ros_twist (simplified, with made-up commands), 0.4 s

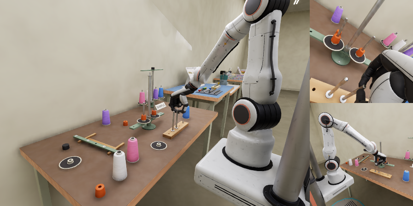R 502 -195 126, 0 0 -100, 100 -8 0, 0, tips 24 52 154, 27 77 157, 9 61 97, -14 57 87, -30 57 79. Base. Camera -11 640 458, 62 -73 -27, -76 -65 3

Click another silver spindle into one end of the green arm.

twist: {linear: {x: 0.003, y: 0.002, z: 0.075}, angular: {x: 0.00, y: 0.00, z: -0.02}}
gripper: {position: 0.000}
thumb: {thumb_x: 0.000, thumb_y: 0.000, thumb_z: 0.000}
index: {index_x: 0.000, index_y: 0.000, index_z: 0.000}
middle: {middle_x: 0.000, middle_y: 0.003, middle_z: -0.012}
ring: {ring_x: 0.001, ring_y: 0.004, ring_z: -0.013}
little: {little_x: -0.002, little_y: 0.004, little_z: -0.011}
cmd_vel: {linear: {x: 0.000, y: 0.000}, angular: {z: 0.000}}
